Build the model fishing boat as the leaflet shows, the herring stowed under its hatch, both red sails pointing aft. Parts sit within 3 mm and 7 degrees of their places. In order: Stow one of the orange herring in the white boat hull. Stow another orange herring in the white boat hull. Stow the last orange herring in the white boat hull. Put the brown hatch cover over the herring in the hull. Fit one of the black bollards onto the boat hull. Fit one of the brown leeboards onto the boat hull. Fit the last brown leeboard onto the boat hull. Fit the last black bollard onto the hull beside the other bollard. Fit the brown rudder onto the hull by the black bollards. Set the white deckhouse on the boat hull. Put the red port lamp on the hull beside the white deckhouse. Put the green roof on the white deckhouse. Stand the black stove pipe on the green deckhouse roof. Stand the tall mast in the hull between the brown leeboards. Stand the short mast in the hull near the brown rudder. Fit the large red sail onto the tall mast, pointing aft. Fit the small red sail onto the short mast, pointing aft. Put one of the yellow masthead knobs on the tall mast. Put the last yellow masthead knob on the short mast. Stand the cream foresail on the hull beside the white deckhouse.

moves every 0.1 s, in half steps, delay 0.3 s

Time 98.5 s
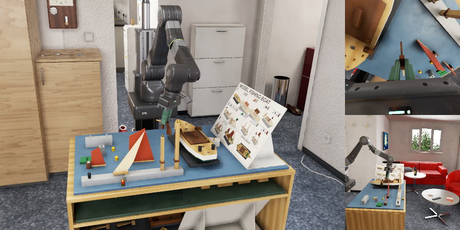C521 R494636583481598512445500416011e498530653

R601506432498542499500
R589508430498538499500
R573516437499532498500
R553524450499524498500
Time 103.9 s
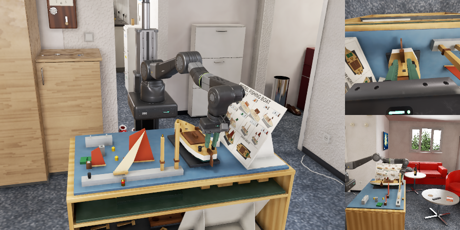C521 R542648553493598521405500469021e520578630

hold
hold
B500498502
B499488512
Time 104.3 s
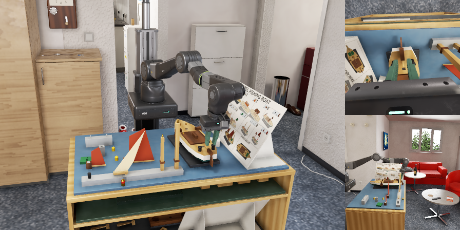C521 R542646553493598521405500469021e520577630

B498473526
B497458539
B497449548
B497446552
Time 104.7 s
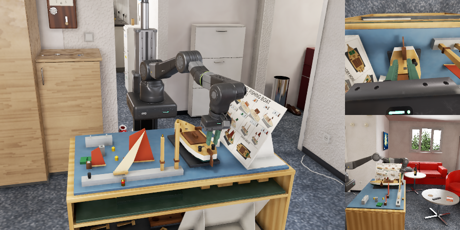C521 R544646555492598521406500467021e519577630

B497448550
R501500503 B497455544
B498466533
B499480519
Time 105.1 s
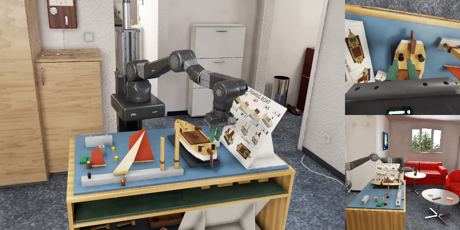C521 R547646562490598519412500453021e513577633

hold
hold
hold
hold
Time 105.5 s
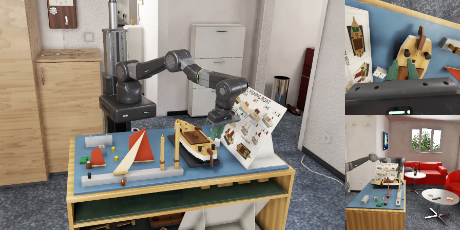C521 R549646567488598518416500446021e508577635

hold
R498486503500498500539
R499474511498496499500
R502474533497486498500
